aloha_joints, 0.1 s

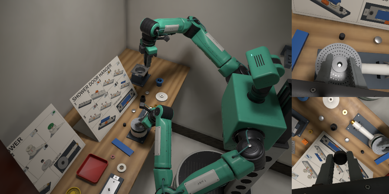R joints 119 29 -88 83 -67 108 -156, 592 -145 343, 1 0 -100, -56 83 0, 25. L joints 65 32 -59 121 -134 94 54, 586 70 104, 59 -22 -78, -33 -94 1, 28. Torso joints 543. Camera 471 818 1100, 8 -68 -72, -98 -17 5
[1.134, 0.552, -1.027, 2.120, -2.338, 1.632, 0.936, 0.26, 2.077, 0.512, -1.537, 1.441, -1.164, 1.890, -2.729, 0.22, 0.543]

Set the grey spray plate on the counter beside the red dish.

[1.165, 0.585, -0.986, 2.054, -2.299, 1.626, 0.896, 0.17, 2.077, 0.511, -1.537, 1.440, -1.164, 1.890, -2.729, 0.00, 0.543]
